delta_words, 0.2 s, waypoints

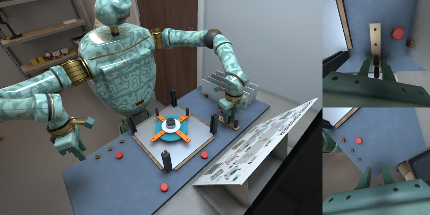R -339 453 332, 0 100 0, 31 0 -95, 30. L 248 589 561, 0 100 0, 92 0 39, 30. Base. Camera 1452, -9 65 76, 99 13 0

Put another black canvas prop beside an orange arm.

R right 0 L down 5 tipaway 0
